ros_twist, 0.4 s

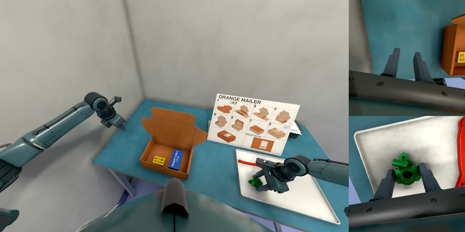R 313 -399 18, 4 21 -98, 97 -23 -1, 47. L 530 281 173, 25 -7 -97, -51 -86 -6, 28. Base. Head 0 42. Camera 113 0 630, 74 0 -67, 0 -100 0

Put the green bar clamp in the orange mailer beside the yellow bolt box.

right_twist: {linear: {x: 0.001, y: -0.001, z: 0.095}, angular: {x: 0.00, y: 0.00, z: 0.00}}
right_gripper: {position: 0.038}
left_twist: {linear: {x: 0.000, y: 0.000, z: 0.000}, angular: {x: 0.00, y: 0.00, z: 0.00}}
left_gripper: {position: 0.028}
cmd_vel: {linear: {x: 0.000, y: 0.000}, angular: {z: 0.000}}
head: {pan: 0.00, tilt: 0.00}
